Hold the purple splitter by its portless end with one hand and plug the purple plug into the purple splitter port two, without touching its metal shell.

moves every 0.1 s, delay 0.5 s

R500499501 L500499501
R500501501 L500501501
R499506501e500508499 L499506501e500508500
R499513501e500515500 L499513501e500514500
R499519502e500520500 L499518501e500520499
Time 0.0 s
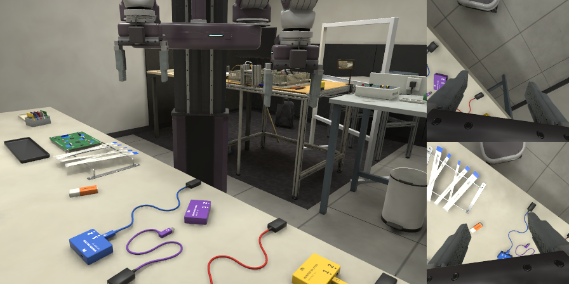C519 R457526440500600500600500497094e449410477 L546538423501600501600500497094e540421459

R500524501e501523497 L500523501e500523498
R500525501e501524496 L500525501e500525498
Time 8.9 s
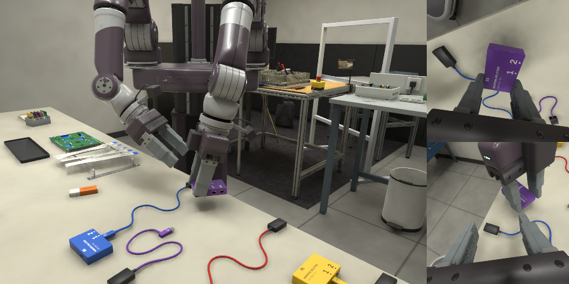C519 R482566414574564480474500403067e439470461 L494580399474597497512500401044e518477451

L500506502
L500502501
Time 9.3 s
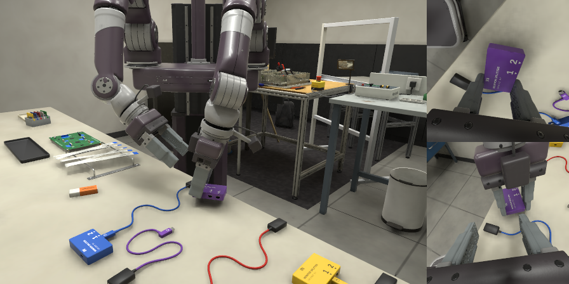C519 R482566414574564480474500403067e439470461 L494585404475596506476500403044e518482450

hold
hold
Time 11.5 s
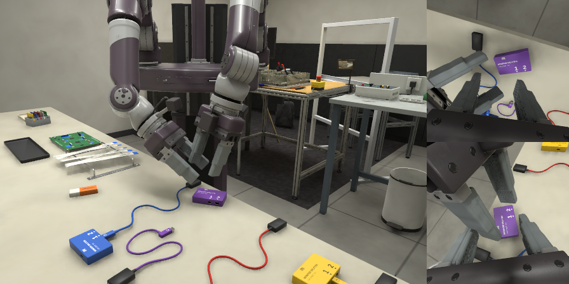C519 R495572405574564481475501403067e447480456 L497569404469595491580522444055e522462456

L504490501510460511500
L504491501511461512500
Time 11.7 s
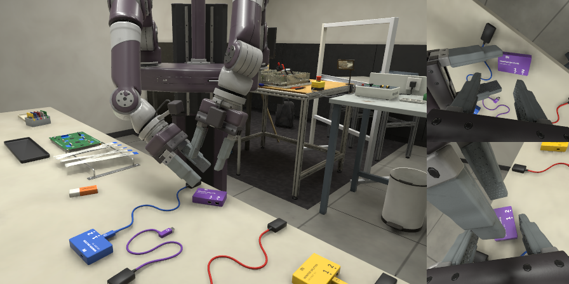C519 R495573404574564480474500403067e447480456 L498566404467594487592529474055e523459458

L504490501511461513500
L504491501511461513500
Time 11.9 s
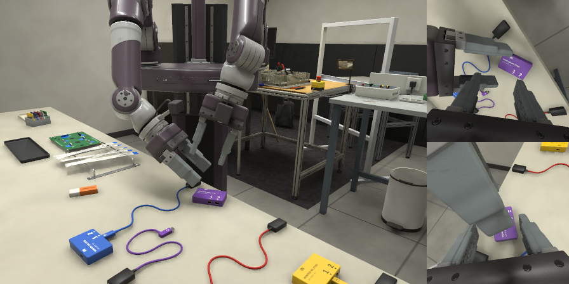C519 R495573404574564480474500403067e447480456 L499563405466593484593535506055e524456460

L504492501511461514497
L503493501512462515497
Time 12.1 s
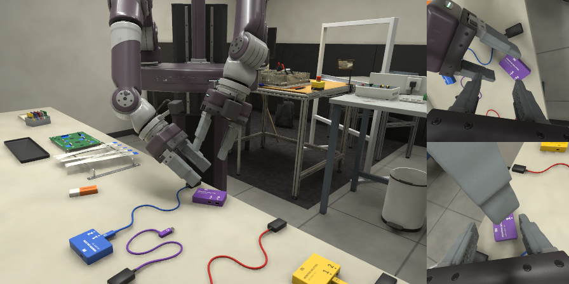C519 R495573404574564480474500403067e447480456 L500561405465591480584541537052e525454461

L503493501512463516500
L504494501512463517500
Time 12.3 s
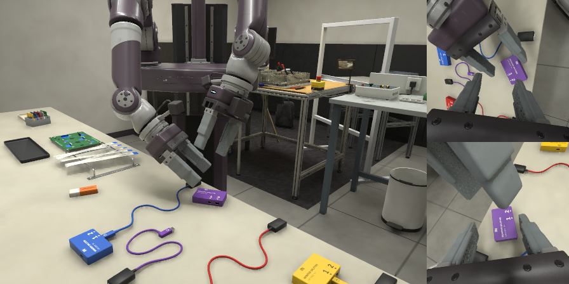C519 R495573404574564480474500403067e447480456 L500559404463590476565543563052e526452462

L504494501512463517500
L504494501512464517500
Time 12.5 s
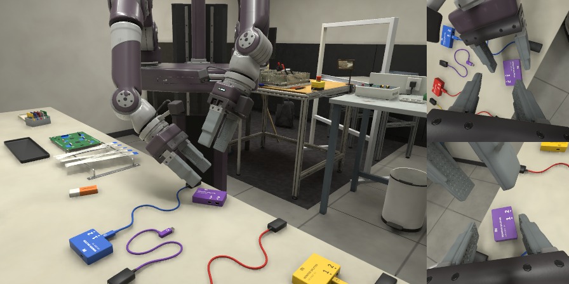C519 R495573404574564480474500403067e447480456 L501557404462588472538542582052e527451463

L503495502511467517500
L502496501509474514500
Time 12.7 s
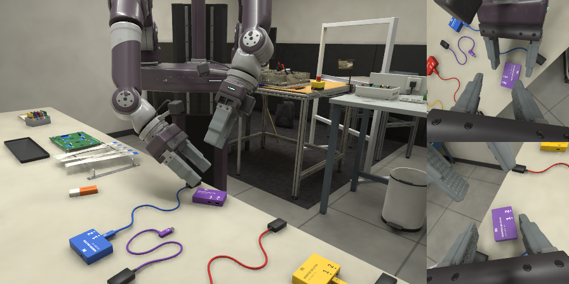C519 R495573404574564480474500403067e447480456 L502556405461587469507537593049e528449464

L502497501506483510500
L501498501503491505500
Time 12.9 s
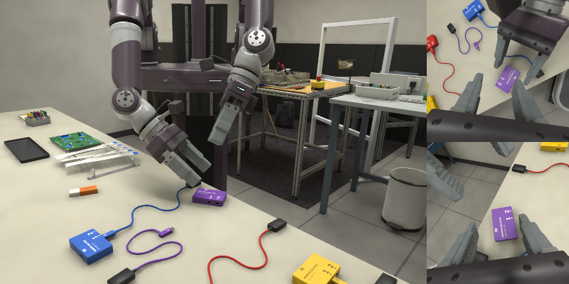C519 R495573404574564480474500403067e447480456 L503555404459584465476527593049e529449465

hold
hold
